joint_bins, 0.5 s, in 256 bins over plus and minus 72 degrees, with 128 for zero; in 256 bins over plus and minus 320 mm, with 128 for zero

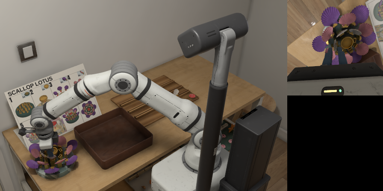R joints -50 46 79 -11 54 -3, 498 469 130, 13 -9 -99, 85 -50 16, 15. Torso joints 512. Base. Camera -575 844 1205, 62 -52 -59, -64 -77 0

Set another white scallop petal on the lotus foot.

141 105 154 130 125 132 81 128 128 128 128
